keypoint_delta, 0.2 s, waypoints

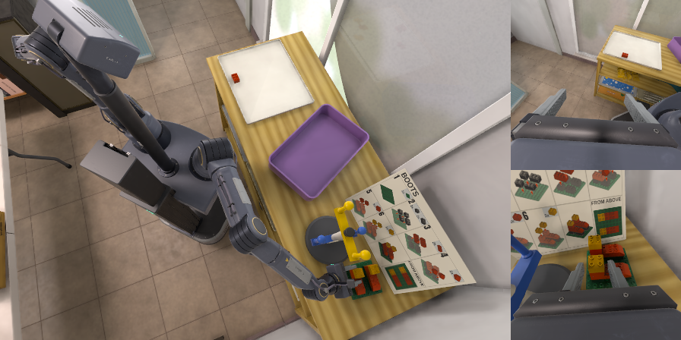R 406 1065 -21, 83 53 18, 22 -1 -98, 44. L -621 839 810, 61 62 50, 63 0 -77, 110. Base. Camera 1156, 2 94 35, 100 -2 0

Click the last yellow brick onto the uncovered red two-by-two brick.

R461485491497499514503500485 L500500500 B500500500
